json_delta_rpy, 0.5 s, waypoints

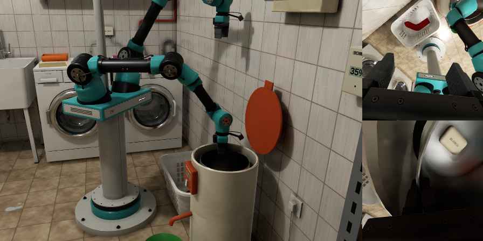R 707 54 580, 1 0 -100, 43 -90 0, 6. L 595 268 1173, 0 0 -100, 0 -100 0, 94. Camera 1198 -1410 1302, -42 84 -34, 89 45 1

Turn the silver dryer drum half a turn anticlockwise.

{"right": {"position": {"x": -36.6, "y": -23.9, "z": 0.0}, "rotation": {"roll": -0.1, "pitch": 0.5, "yaw": 23.2}, "grip": 0.04}, "left": {"position": {"x": 0.0, "y": 0.1, "z": 0.0}}}
